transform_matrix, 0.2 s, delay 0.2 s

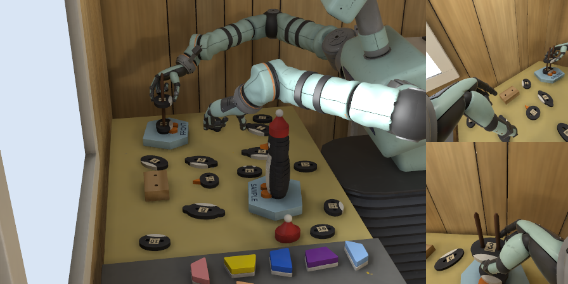R 660 -218 124, 14 72 -68, 98 -19 0, 32, tips 13 9 104, 13 71 105, 5 38 52. L 521 200 222, -6 -50 -86, -99 12 0, 47, tips 13 1 105, 13 -80 106, 5 -37 62. Base. Camera 625 1424 805, -6 -89 -45, -100 8 -2
right matrix: 0.128 0.982 0.137 0.660 0.663 -0.188 0.725 -0.218 0.737 -0.002 -0.675 0.124; gripper: 0.032; thumb: 0.013 0.009 0.104; index: 0.013 0.071 0.105; middle: 0.005 0.038 0.052
left matrix: -0.106 -0.992 -0.063 0.521 -0.858 0.124 -0.498 0.200 0.502 0.002 -0.865 0.222; gripper: 0.047; thumb: 0.013 0.001 0.105; index: 0.013 -0.080 0.106; middle: 0.005 -0.037 0.062
base: 0.000 0.000 0.000

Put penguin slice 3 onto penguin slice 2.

right matrix: 0.142 0.978 0.151 0.662 0.659 -0.208 0.723 -0.221 0.739 -0.003 -0.674 0.065; gripper: 0.017; thumb: 0.013 0.020 0.104; index: 0.014 0.060 0.105
left matrix: -0.106 -0.992 -0.064 0.521 -0.858 0.124 -0.498 0.200 0.502 0.002 -0.865 0.222; thumb: 0.013 0.000 0.105; index: 0.013 -0.079 0.105; middle: 0.005 -0.036 0.062
